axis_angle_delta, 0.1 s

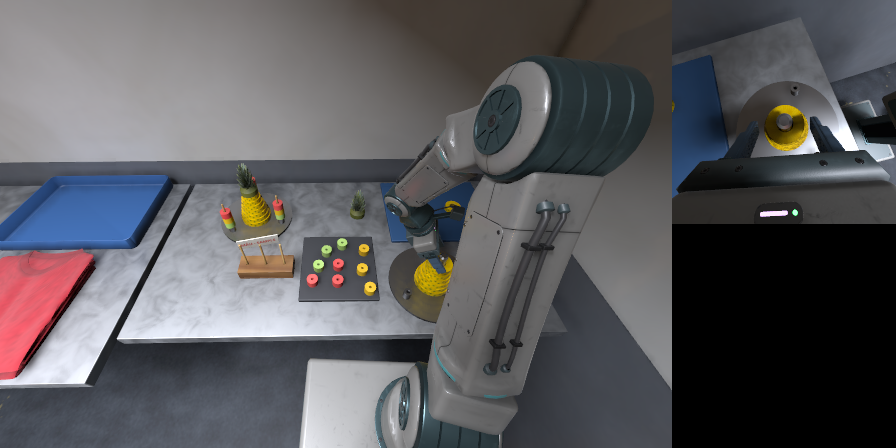R 418 -103 134, -10 -55 -83, -99 17 0, 73. Base. Camera 2 153 715, 67 3 -75, 4 -100 0

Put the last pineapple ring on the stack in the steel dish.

position: 1.9 -0.8 2.6; rotation: 0.24 -0.49 -0.84 0.1; gripper: 6.8
base: 0.0 0.0 0.0
